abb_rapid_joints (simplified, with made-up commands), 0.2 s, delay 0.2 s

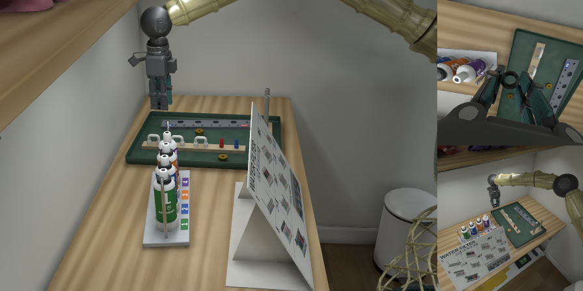R joints 122 17 34 63 -41 -71 33, 956 -213 1024, 0 -1 -100, -20 -98 1, 32. Torso joints 596. Base. Camera 814 1047 1557, -2 -88 -48, -100 2 0
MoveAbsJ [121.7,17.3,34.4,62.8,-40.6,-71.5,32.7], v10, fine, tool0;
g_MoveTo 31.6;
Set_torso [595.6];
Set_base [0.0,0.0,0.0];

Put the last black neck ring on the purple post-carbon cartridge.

MoveAbsJ [123.6,12.2,36.4,64.4,-38.5,-72.0,37.0], v300, fine, tool0;
g_MoveTo 22.1;
Set_base [-0.2,0.0,0.0];
